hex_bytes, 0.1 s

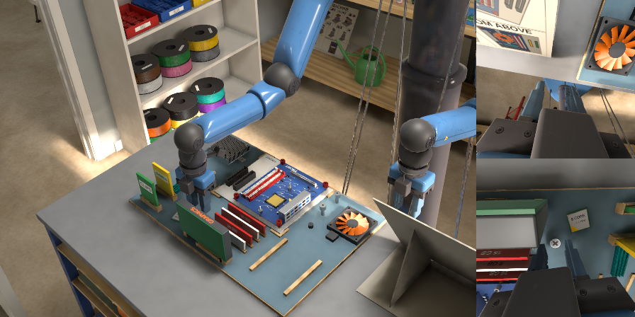R -194 1039 1101, -2 100 -2, -81 -1 59, 32. L 325 1004 1009, 0 100 1, -71 0 70, 38. Base. Camera 1088, -6 63 78, 100 9 0

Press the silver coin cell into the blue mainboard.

800800800800800800A9A800800800800800800995800800800
